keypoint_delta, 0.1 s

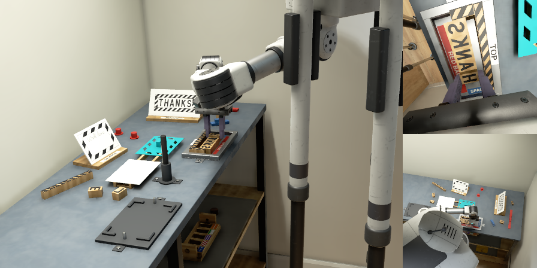R 4 648 1627, 0 100 -1, -94 0 34, 35. Base. Camera 681, -2 37 93, 100 6 0

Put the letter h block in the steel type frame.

R498504498489500504512500496 B500500500
